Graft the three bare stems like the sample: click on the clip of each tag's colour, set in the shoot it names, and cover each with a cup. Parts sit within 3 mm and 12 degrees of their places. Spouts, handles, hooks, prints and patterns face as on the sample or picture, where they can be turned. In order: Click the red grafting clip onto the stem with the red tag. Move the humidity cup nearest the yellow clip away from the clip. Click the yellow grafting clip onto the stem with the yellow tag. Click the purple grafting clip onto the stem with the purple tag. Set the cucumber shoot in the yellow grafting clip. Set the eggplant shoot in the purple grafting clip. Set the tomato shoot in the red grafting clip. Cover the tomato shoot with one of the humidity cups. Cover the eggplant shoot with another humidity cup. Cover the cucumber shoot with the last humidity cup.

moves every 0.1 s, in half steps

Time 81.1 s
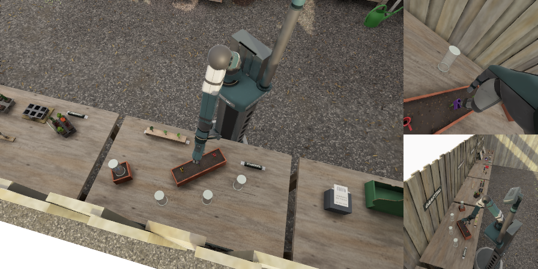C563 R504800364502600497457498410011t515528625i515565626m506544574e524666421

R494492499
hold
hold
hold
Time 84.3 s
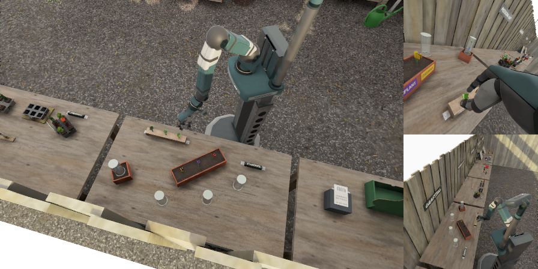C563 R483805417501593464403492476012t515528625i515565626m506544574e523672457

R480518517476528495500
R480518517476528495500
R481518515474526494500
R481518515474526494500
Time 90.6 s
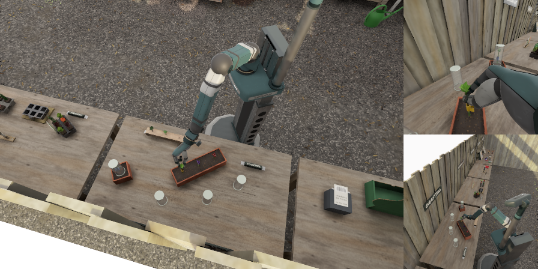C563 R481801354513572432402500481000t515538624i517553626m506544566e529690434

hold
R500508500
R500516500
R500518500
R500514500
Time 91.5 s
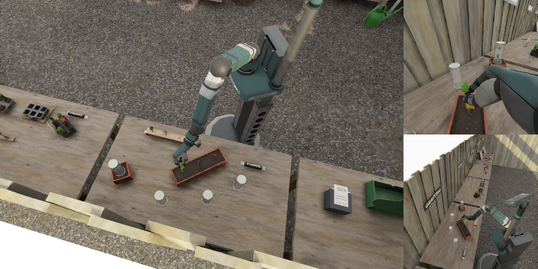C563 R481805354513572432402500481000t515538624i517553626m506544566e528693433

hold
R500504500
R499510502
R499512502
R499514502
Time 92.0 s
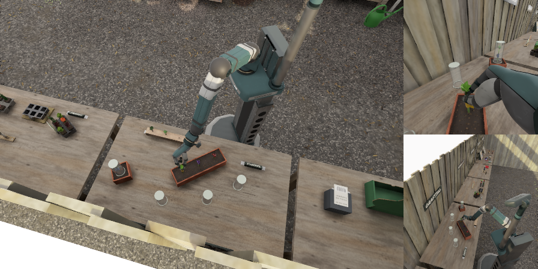C563 R481806354513572432402500481000t516538624i517553626m506544566e527694433

R500516500
R500516500500500500500
R502514501
R502510501
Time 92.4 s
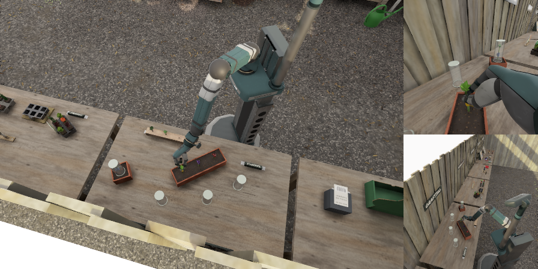C563 R481808354513572432402500481000t516538624i517553626m506544566e527696432

hold
R500508500
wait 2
R500502500t500504499i500495498m500500499
R500498500t500501500i500498500
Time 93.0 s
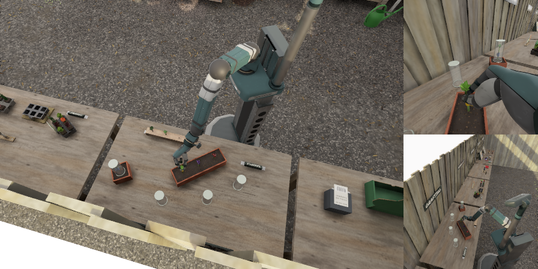C563 R481808354513572432402500481000t517538624i517553626m506544565e527696432

R500498500t500499500i500501500m500500501
R500498500t500497500i500503500m500500501
R500498500t500495500i500505500
R499496502t500488500i499514499m500499503
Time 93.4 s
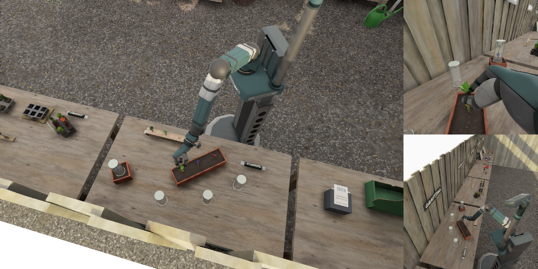C563 R481808354513572432402500481000t516535624i517556626m506544566e527695432

R498494513t499493500i498511499m500498504
R496492525500502500500i499507500m500498504
R495484533500504500500m500499503
R492476534500504500500m500500502
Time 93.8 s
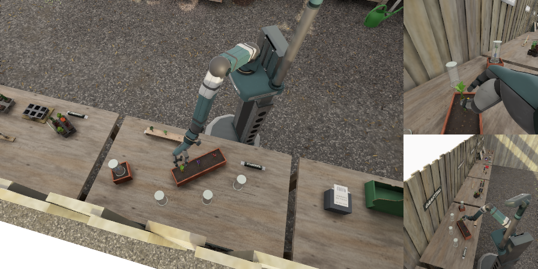C563 R480806358512572432401500483011t515528624i515567626m506542570e527692434

R495482524500504500500i500499500m500500502
R498492513m500501502
hold
hold
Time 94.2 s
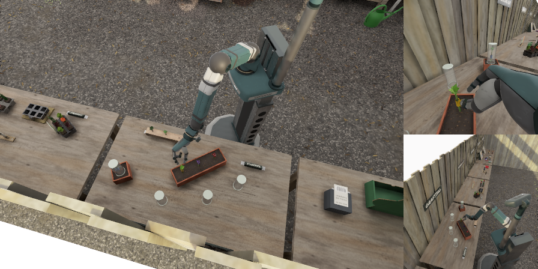C563 R479803362511572431401500485011t515528624i516566626m506542573e527689436

Rm500501501
Rm500501501
R500498500m500501501
R500484500
R498470504
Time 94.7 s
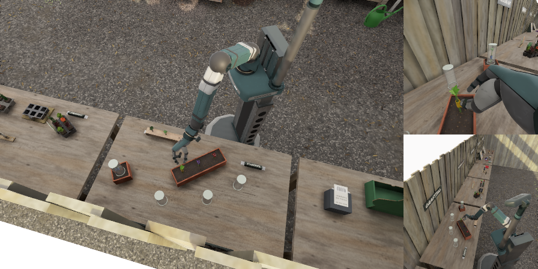C563 R479801361511572431401500485012t515528624i516566626m506543574e527689436

R489466517500504500500
R478476536500508500500
R462492557500512500500
R452504572500514500500
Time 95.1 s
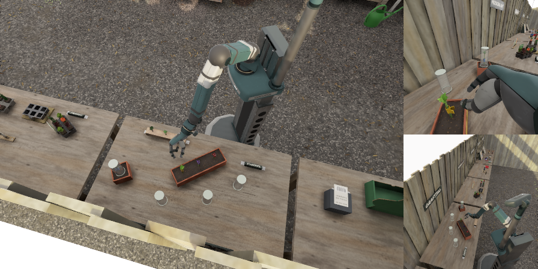C563 R474798370506572431400500491012t515528624i516566626m506543574e526684441

R447514583500518500500
R445518587500518500500
R445522587500518500500
R443522588500518500500
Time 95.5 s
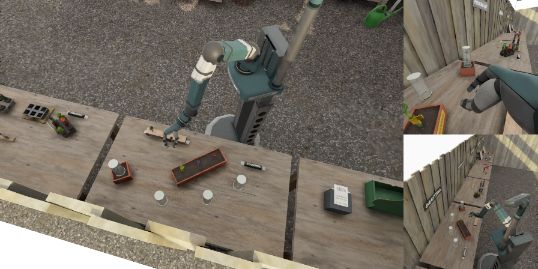C563 R462801388497572430400500504012t515528624i516566626m506543574e520684447

R443520588500520500500
R443520588500520500500
R443520588500520500500
R443520588500520500500
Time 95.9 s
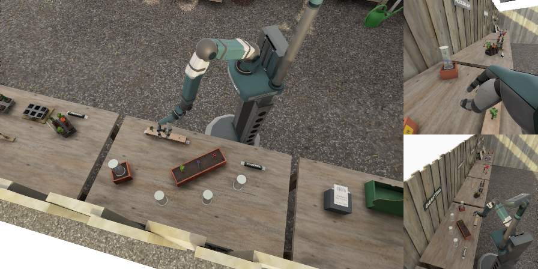C563 R451805405488572431402500518012t515528624i516566626m506543574e512687454

R443520588502520501500
R444520588502518501500
R445522587500518500500
R446524585500518500500
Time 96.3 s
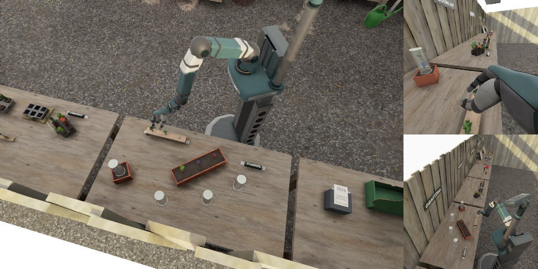C563 R439810423479572434405500531012t515528624i516566626m506543574e505691462

R452536577500516500500
R460546563500514500500
R477554538
R490552515
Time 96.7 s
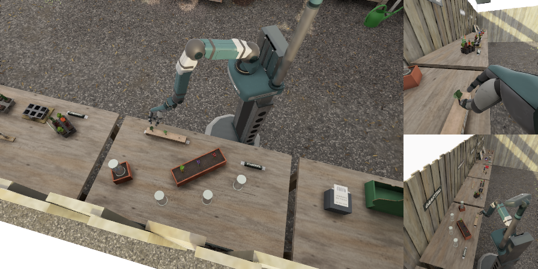C563 R432820433474572436408500538012t515528624i516566626m506543574e499699467

R497540505
R500526504
R500512504
R499504502
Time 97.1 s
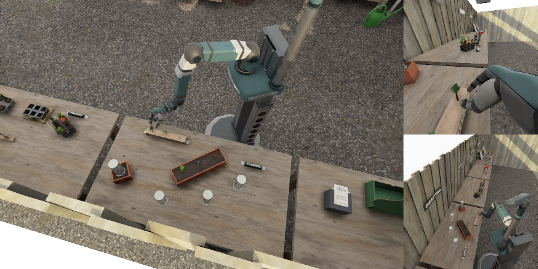C563 R432824433474572436408500538012t515528624i516566626m506543574e497704467

hold
R500500500500500500500
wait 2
R496508489500498500500t500502499i500497499
R492518480t500506499i500493499m500500498
R491520473500496500500t500501500i500498500m499500500
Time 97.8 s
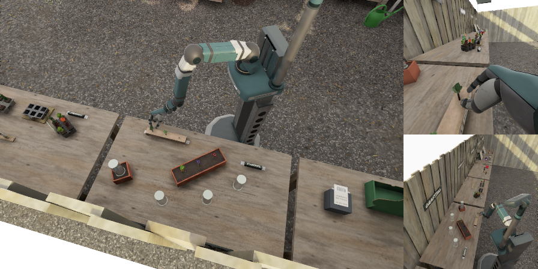C563 R431826431474572436407500537008t515530624i516563625m506544573e497707466

R489516472500496500500t500504499i500497499m500500499
R492510476500496500500t500499500i500499500m500500501
R495504484t500503499i500496499m500500499
R497500492t500499500i500501500m500500501
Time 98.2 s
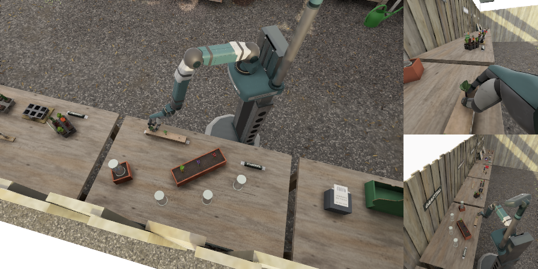C563 R430829426476572435406500535005t515532623i516560625m506543573e497710464

Rt500503500i500497499m500500499
R500500500t500498501i500501501m500500501
Rt500502500i500497500m500500499
Rt500502501i500499501m500500501
Ri500497501m500500501
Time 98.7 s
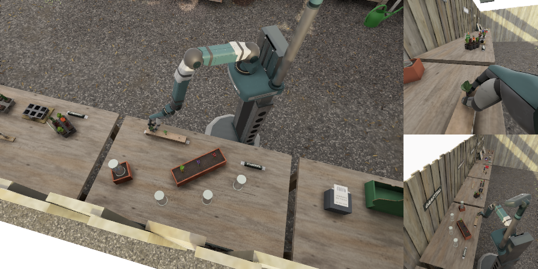C563 R430829426476572435406500535002t516534624i516558625m506543573e497710464

Rt499503501i500497501
Rt500504500i501495500
Rt500505500i501494500
Rt500505500
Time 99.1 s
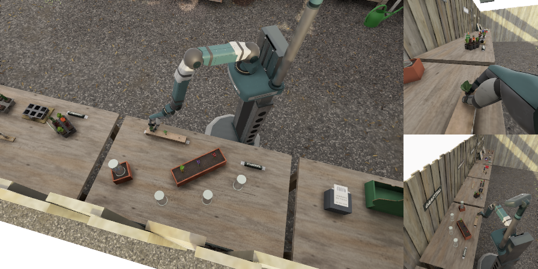C563 R430829426476572435406500535000t515537625i516554626m506543574e497710464

Rt500503499i500496499
Rt500506497i501493497m500500497
hold
Rt501509498i502492498m500500497
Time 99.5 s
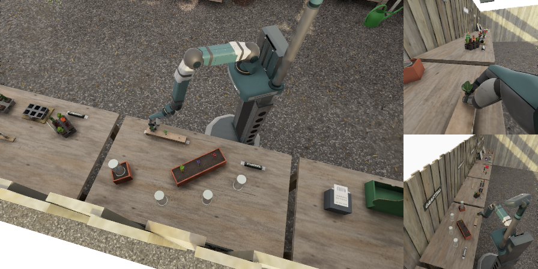C563 R430829426476572435406500535000t515538624i517553625m506543571e497710464

Ri501492498m500500497
Rt501508498m500500497
hold
R500498500t501505498i501494498m500500497
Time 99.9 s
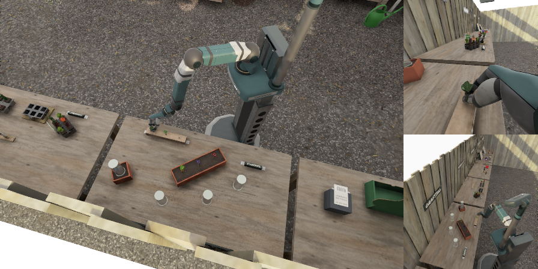C563 R430829426476572435406500535000t515539625i516553626m506544568e497710464

R500490500m500501498
R500476500i501495498
R504458497m500500501
R511446492500498500500t501505499
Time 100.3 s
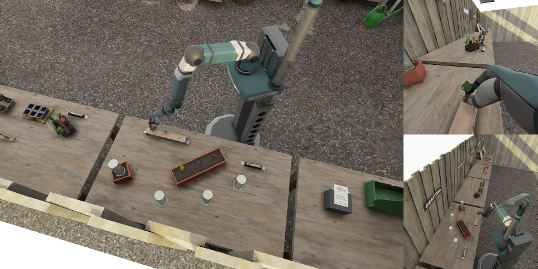C563 R430822426476572435406500535000t515538624i517553626m506544567e498706464

R528438476500494500500
R547436461500490500500
R562444448500486500500
R570454441500484500500
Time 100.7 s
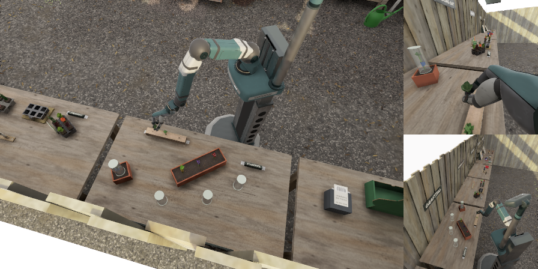C563 R440810418481572433404500528000t515538625i517553626m506544568e504693461

R574464437500482500500
R575472435500482500500t502506498i501494498
R578478434500482500500t502507498i501493498m500500499
R579480432500480500500
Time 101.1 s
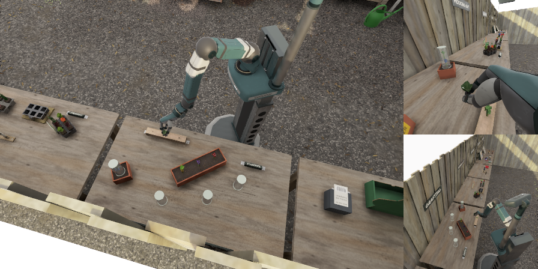C563 R456805405489572432401500515000t515539624i517553626m506544567e512686455

R579482432500480500500m500500498
R581484433498480499500
R581484433498480499500
R581486433501480498500t501507498i501492497
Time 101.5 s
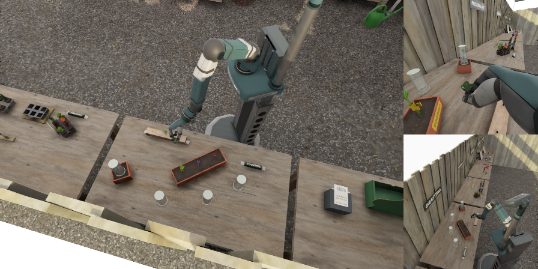C563 R472801392499572431400500501000t515539624i516553626m506544566e520682449

R579486432500480500500m500501499
R581486433500480500500
R581486433500480500500i501493498
R581486433500480500500
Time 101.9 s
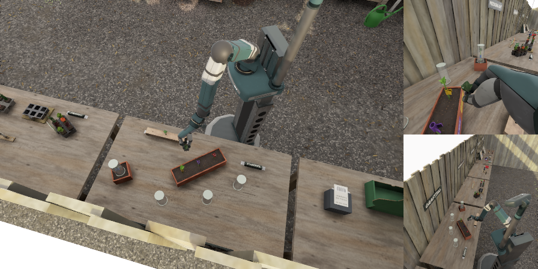C563 R488798378509572431401500487000t515539624i516553626m506545565e529680443

R577488436500480500500
R573494440500482500500
R561504450498486499500
R546512463498490499500
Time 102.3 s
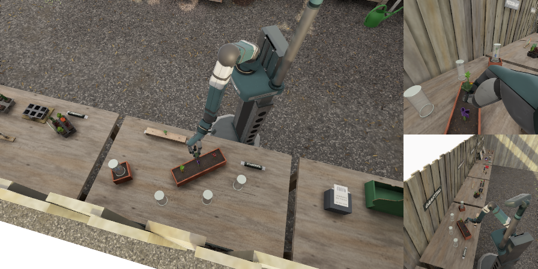C563 R502798367517572433403500475000t515539624i516553626m506545565e536679437

R526514479500494500500
R511514492
R503512499
hold
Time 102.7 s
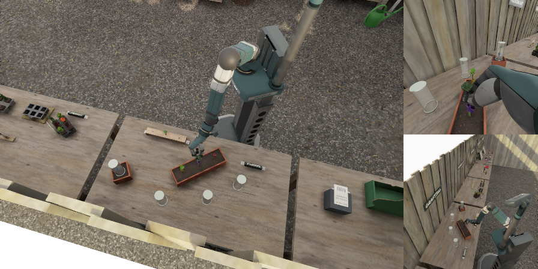C563 R504801365519572433404500473000t515539624i516553626m506545565e537682435

R500502500500500500500
hold
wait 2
R500506500
R500514500
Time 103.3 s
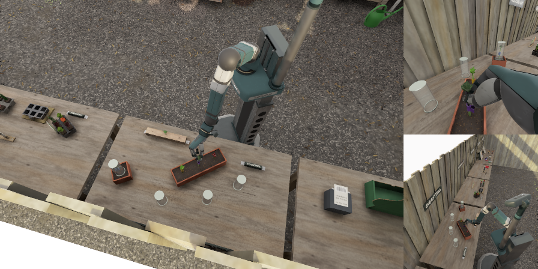C563 R504802365519572433404500473000t515539624i516553626m506545565e536682434

R500516500
R498514499
R500510500
R499508502
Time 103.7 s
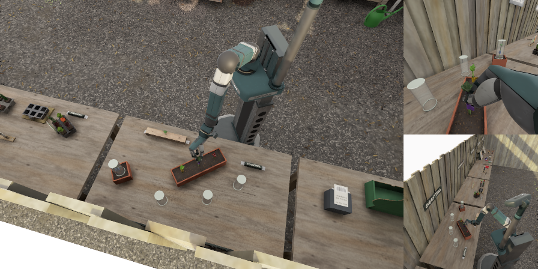C563 R504804365519572433404500473000t515539624i516553626m506545565e536685433

hold
hold
R500500500t502506498i501494498
Rt503504499i501496499m500499501
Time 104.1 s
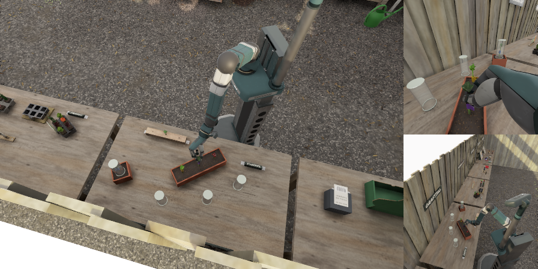C563 R504805365519572433404500473000t515539624i516553626m506545565e535685433

Rm500499502
R500504500t502504499i501495498
R502508501t501504499m500500502
R502512501
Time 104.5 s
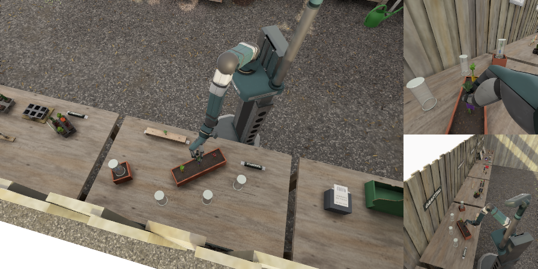C563 R504806365519572433404500473000t517539625i517552626m506544567e535686433

R499516502
R499516502
R500514500t499506498
R500512500i500495499
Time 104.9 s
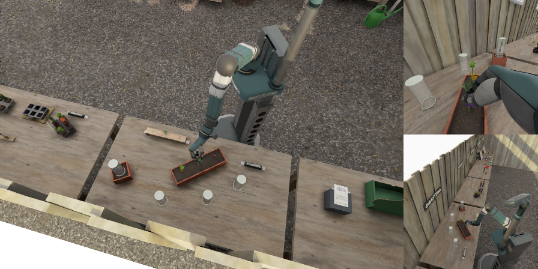C563 R504808365519572433404500473000t517539624i517552626m506544568e535688432

R500510500t499507498i501494498m500500499
Ri501492497m500500498
hold
Ri501493498m500500498
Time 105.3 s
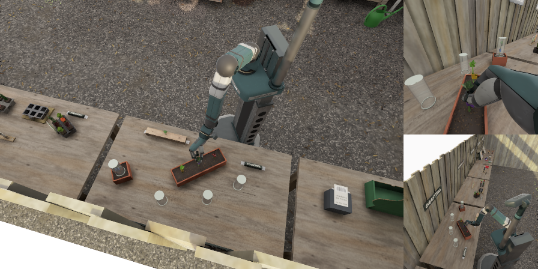C563 R504808365519572433404500473000t517539624i517552625m506544566e534689431

Ri501494498
Rt499505498i501495498
R500500500t500502499i500498499m500500501
R500496500t500499500i500501500
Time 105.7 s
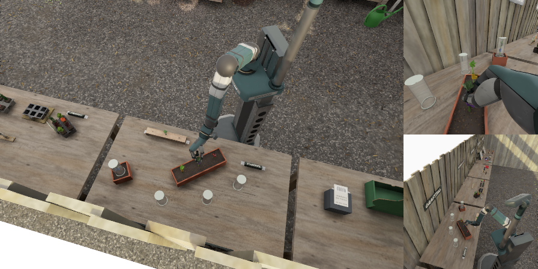C563 R504808365519572433404500473000t517539624i517553626m506544565e534688431

R499494502t500497500i499503500
Rt500495500i499505500
R500496500t499487500i498513499m500500502
R499496502t499491500
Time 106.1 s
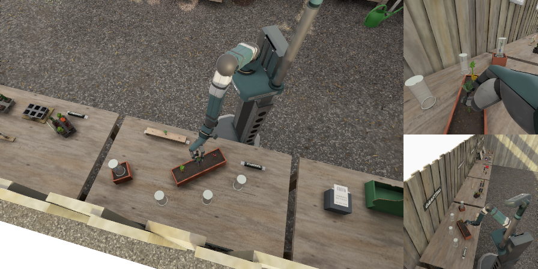C563 R504807365519572433404500473008t517530624i515561625m506544567e535688432

R496494512500502500500i499508500m500500502
R493492523500504500500t499499500m500500502
R493482532500504500500t499500500m500500502
R492476534500506500500i500499500m500500502
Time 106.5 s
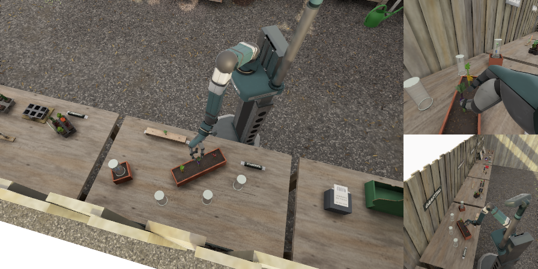C563 R503805370517572433403500475013t515527624i515567625m507544569e534685434

R495482524m500500502
R496492512m500500502
Rm500500502
Rm500500502
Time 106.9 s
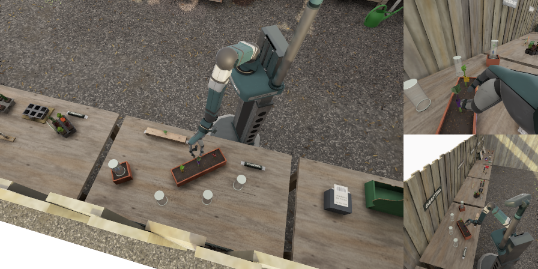C563 R502803372516572433403500477012t515527624i515566625m507544572e534683436

Rm500500502
R500500500m500500502
R500498500
R500486500
R498472504
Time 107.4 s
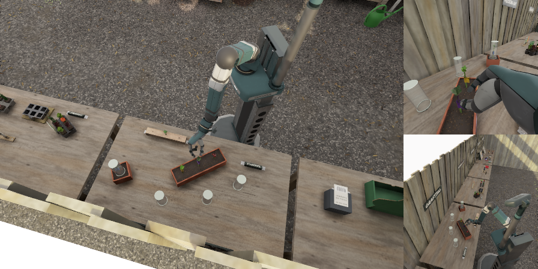C563 R502801372516572432403500477012t515527624i515566625m507544574e534682436

R487468518500504500500
R474476534500508500500
R457492550500514500500
R444508563500518500500
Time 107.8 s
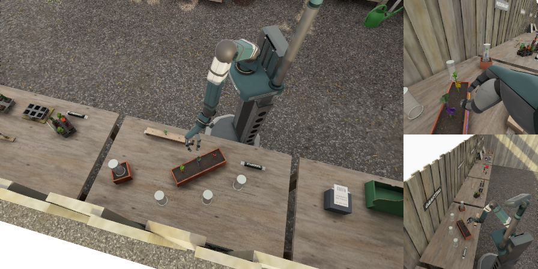C563 R496798380511572431401500484012t515527624i515566625m507544574e533677441

R435518572500520500500
R433522576500522500500
R433522576500522500500
R434524579500522500500
